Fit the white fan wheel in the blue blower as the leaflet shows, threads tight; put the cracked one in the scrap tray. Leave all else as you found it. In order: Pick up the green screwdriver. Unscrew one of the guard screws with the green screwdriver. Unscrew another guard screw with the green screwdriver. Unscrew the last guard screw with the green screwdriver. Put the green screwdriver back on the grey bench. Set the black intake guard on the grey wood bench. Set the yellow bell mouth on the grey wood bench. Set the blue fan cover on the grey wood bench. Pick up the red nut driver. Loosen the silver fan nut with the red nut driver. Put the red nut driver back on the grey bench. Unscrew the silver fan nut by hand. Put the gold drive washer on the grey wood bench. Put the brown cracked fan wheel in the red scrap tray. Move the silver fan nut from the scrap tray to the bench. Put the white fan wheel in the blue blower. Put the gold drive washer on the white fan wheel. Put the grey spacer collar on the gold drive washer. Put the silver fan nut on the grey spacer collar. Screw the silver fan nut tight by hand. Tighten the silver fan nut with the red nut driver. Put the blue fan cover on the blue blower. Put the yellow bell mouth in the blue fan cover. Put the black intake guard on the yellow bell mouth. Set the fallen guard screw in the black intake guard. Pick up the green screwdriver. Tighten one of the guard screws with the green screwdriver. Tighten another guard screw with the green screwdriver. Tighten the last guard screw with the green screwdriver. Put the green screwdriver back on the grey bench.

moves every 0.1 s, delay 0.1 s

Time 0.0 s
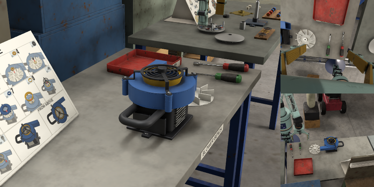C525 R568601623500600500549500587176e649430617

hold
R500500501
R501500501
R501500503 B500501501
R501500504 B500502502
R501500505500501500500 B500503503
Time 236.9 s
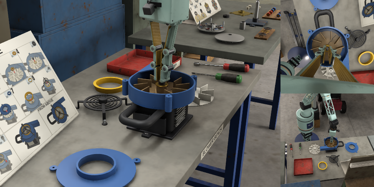C525 R517619532499600499425500566010e594445528

R500499500501458500500
R500499500500458500500
R500499500500459500500
R500499500500459499500
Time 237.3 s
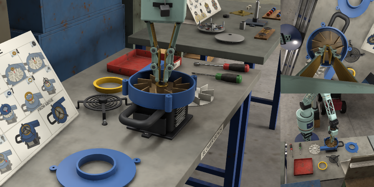C525 R517619532499600500401499512010e594445528

R500499500500458500500
R500499499500458500500
R500499499500459500500
R500499500500459500500
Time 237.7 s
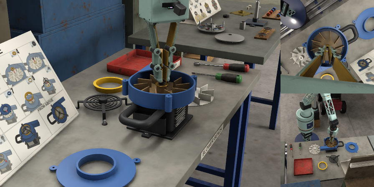C525 R517619532500600500411500454010e594445528

R500499500500458500500
R500499500500459500500
R500499499500460500500
R500499500500472500500
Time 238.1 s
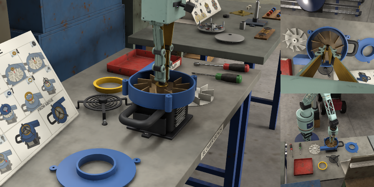C525 R517619532500600500453500412010e594445528

hold
R500499500500498500500
hold
hold
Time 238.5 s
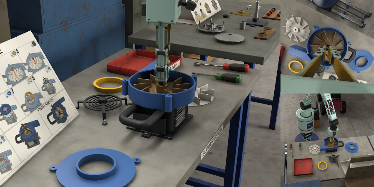C525 R517619532500600500477500403010e594445528

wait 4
R500498500
hold
hold
R500498500500500500510
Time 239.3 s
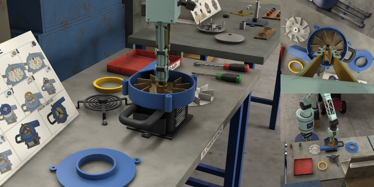C525 R517619532500600500476500403010e594445528

hold
hold
hold
R501501500500506500500
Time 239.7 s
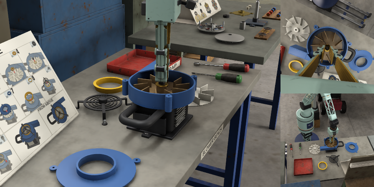C525 R517618532500600500476500403020e595445528

R501501500500522500500
R500500500500535500500
R500500500500541500500
R500500500500542500500
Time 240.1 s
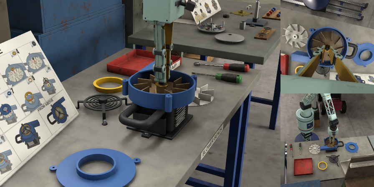C525 R517618532500600500451500413020e595445528

R500500500500542500500
R500500500500541500500
R500500500500541500500
R500500500500541500500
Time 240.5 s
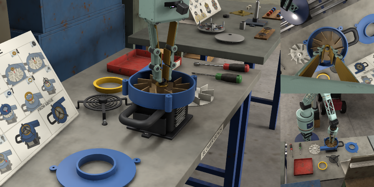C525 R517618532500600500410500457020e595445528

R500500500500541500500
R500500499500541500500
R500500500500541500500
R500500500500541500500
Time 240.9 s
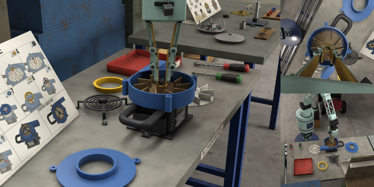C525 R517618532500600500401500515020e595445528

R500500500500541500500
R500500500500541500500
R500500500500542500500
R500500500500542500500
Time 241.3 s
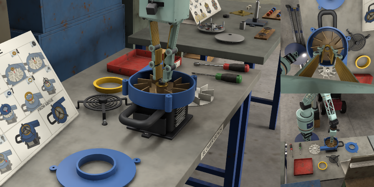C525 R517618532500600500427500569020e595445528

R500500500500541500500
R500500500500541500500
R500500500500541500500
R500500500500541500500
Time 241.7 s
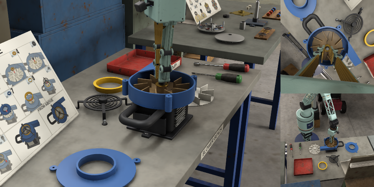C525 R517618532500600500480500598020e595445528

R500500500500541500500
R500500500500541500500
R500500500500541500500
R500500500500541500500
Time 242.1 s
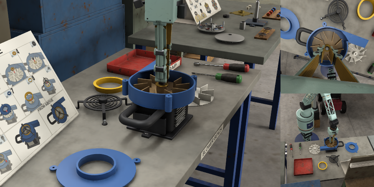C525 R517618532500600500538500592020e595445528

R500500500500542500500
R500500500500542500500
R500500500500541500500
R500500500500541500500
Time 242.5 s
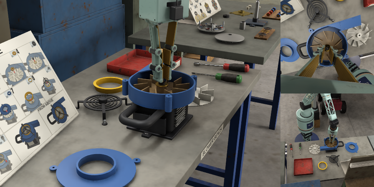C525 R517618532500600500584500554020e595445527

R500500500500541500500
R500500500500541500500
R500500500500541500500
R500500500500542500500
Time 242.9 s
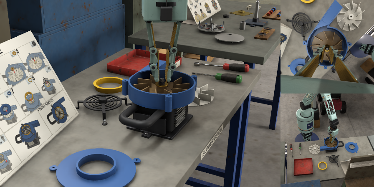C525 R517618532500600500600500497020e594445528

R500500500500541500500
R500500500500541501500
R500500500500541501500
R500500500500541500500
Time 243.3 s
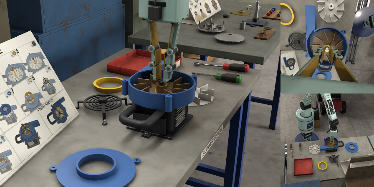C525 R517618532500600500580500441020e595445528

R500500500500542500500
R500500500500541500500
R500500500500538500500
R500500500500523500500
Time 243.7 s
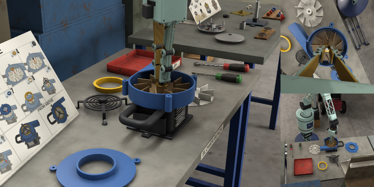C525 R517618532500600500532500405020e595445528

hold
hold
hold
hold
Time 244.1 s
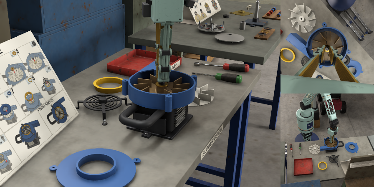C525 R517618532500600500512500401020e595445528

R500500500500500500500
hold
R500501500
hold
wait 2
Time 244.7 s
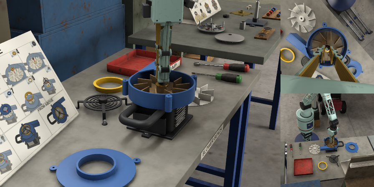C525 R517618532500600500513500401020e594445528

R500500500500500500480
hold
hold
hold
hold
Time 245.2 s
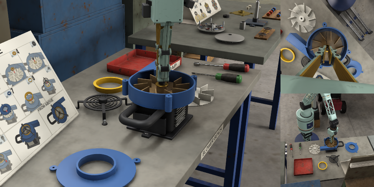C525 R517618532500600500513500401010e594445528

hold
R500500500500496500500
R499500500500482500500
R499500499500467500500
R500500499500460500500
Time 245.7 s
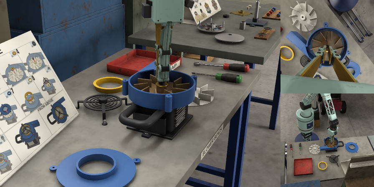C525 R517618532500600500523500403009e594445528

R500500499500458500500
R500500499500458500500
R500500499499458500500
R500500499499459500500
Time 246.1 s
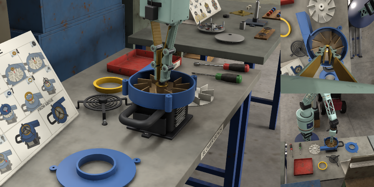C525 R517618532500600501574501432009e594445527

R500500499500459500500
R500500499501458500500
R500500499500458500500
R500500499499458499500
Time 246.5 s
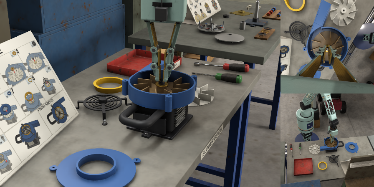C525 R517618532500600501599501486009e594445527

R500500499499459499500
R501500499500459500500
R501500499500458501500
R501500499500458500500
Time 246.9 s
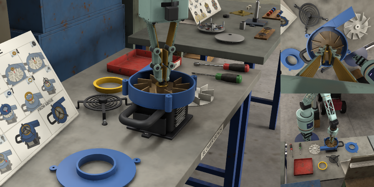C525 R516618532500600500590500544009e594445528

R501499499500458499500
R501499499500459499500
R501499499500459500500
R501499499500458500500
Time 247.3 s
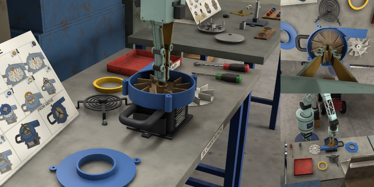C525 R516618532500600500548500588009e594445528

R501499499500458500500
R501499499500459500500
R501499499500459500500
R501499500500458499500
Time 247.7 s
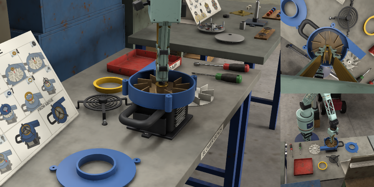C525 R516618532499600500490500600009e594445528

R501499500500458500500
R501499500500458500500
R501499500500459500500
R501499500501459499500
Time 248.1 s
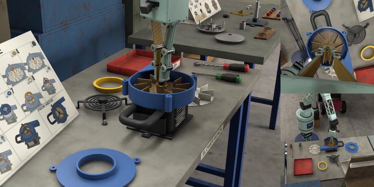C525 R517618532499600500435500576009e595445528

R501499500500458500500
R501499500500458500500
R501499500500459500500
R501499500501459499500
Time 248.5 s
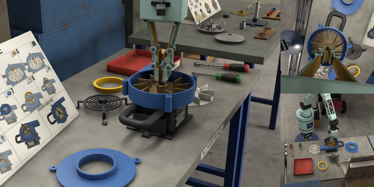C525 R517618532499600499403500526009e595445528

R501499500501459500500
R500499500500459500500
R500499500500458500500
R500499500500458499500
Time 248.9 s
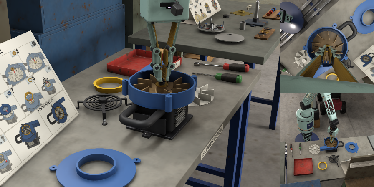C525 R517618532500600500406500467009e595445528

R500499500500459500500
R500499500500459500500
R500499500500459501500
R500499500500460500500
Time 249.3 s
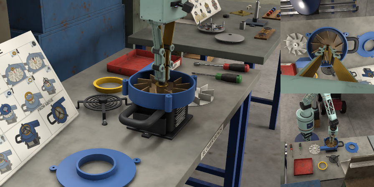C525 R517618532500600500442500419009e594445528

R500499500500474500500
R500499500500489500500
hold
hold
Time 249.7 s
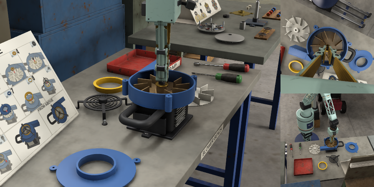C525 R517618532500600500477500403009e595445528

R500499500500501500511
hold
hold
hold
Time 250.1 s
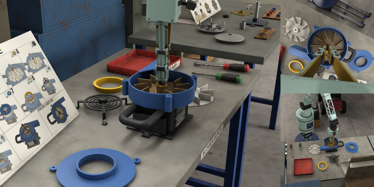C525 R517618532500600500476500403012e595445528

R500501500500502499500
R500501500500515499500
R500500500500530500500
R500500500500540500500
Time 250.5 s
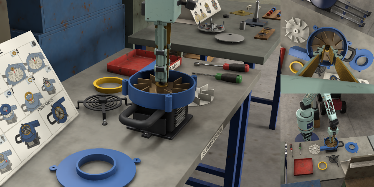C525 R517618532500600500469500405020e594445528

R500500500500542500500
R500501500500541500500
R501499500500541500500
R500500500500542500500
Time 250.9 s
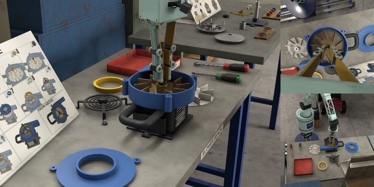C525 R517618532500600500421500438020e594445528

R500500500500542500500
R500500499500541500500
R500500500500541500500
R500500500500541500500
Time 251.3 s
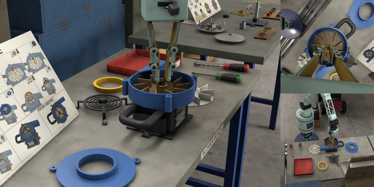C525 R517618532500600500400500494020e595445528

R500500500500541500500
R500500500500541500500
R500500500500541500500
R500500500500541500500
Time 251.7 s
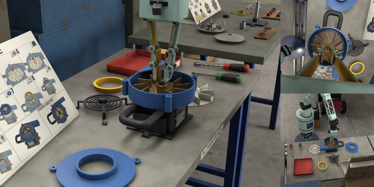C525 R517618532500600500415500552020e595445528

R500499500500542500500
R500500500500541500500
R500500500500541500500
R500500500500541500500
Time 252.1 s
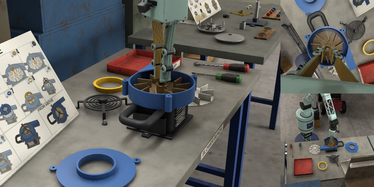C525 R517618532500600500459500591020e595445528

R500500500500541500500
R500500500500542500500
R500500500500542500500
R500500500500541500500
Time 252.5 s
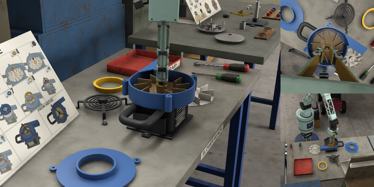C525 R517618532500600500519500598020e595445528

R500500500500541500500
R500500500500541500500
R500501500499541500500
R500500500499541500500
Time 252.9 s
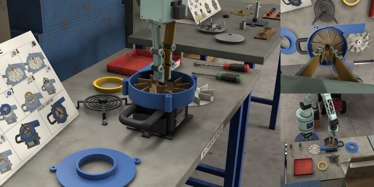C525 R517618532500600500571500570020e595445527

R500500500500541500500
R500500500500541500500
R500500500500542500500
R500500500500542500500
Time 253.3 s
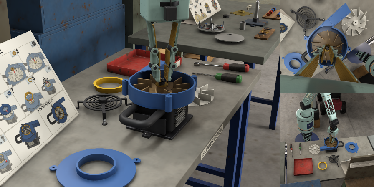C525 R517618532500600500598500518020e595445528

R500500499500541500500
R500500500500541500500
R500500500500541500500
R500500500500541500500
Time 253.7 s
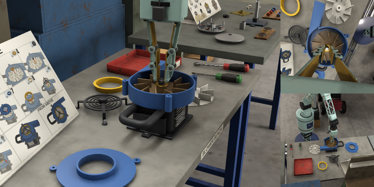C525 R517618532500600500591500459020e595445528

R500500500500541500500
R500500500500541500500
R500500500500541500500
R500500500500541500500
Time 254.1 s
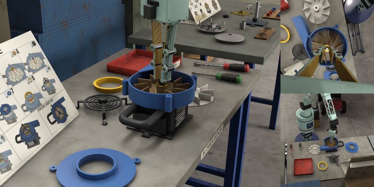C525 R517618532500600500552500414020e595445528

R500500500500529500500
R500500500500513500500
hold
hold
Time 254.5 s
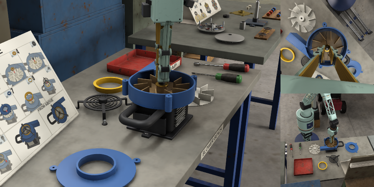C525 R517618532500600500512500401020e595445528

R500500500500500500480
hold
hold
hold
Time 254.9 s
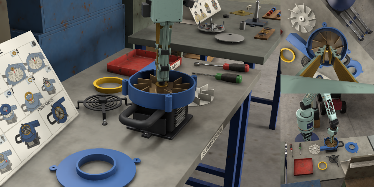C525 R517618532500600500512500401011e595445528

R500500500500499500500
R500500500500488500500
R500500500500472500500
R500500499500461500500
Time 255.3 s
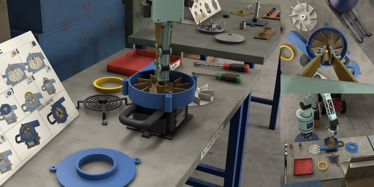C525 R517618532500600500524500403010e594445528

R500500499500458500500
R500500499500458500500
R500500500500459500500
R500500499500459500500
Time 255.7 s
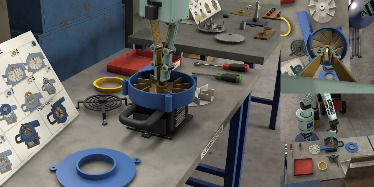C525 R517618532500600500575500434010e595445528

R500500499500459500500
R500500499500459500500
R500500499500458500500
R500500499500458499500
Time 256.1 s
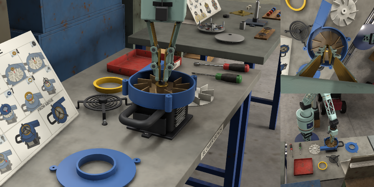C525 R517618532500600500599501487010e595445528

R500500499500459499500
R501500499499459500500
R501500499499459500500
R501500499500458500500
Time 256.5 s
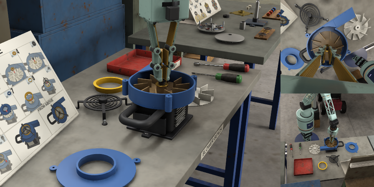C525 R517618532499600500589501546010e595445528

R500500499501458499500
R500500500500459500500
R500500500499459500500
R500500500500459500500
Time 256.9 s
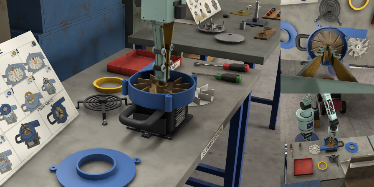C525 R517618532500600500547500588009e595445528

R500500500501459500500
R500500500501458500500
R500500500500458500500
R500500499500459500500
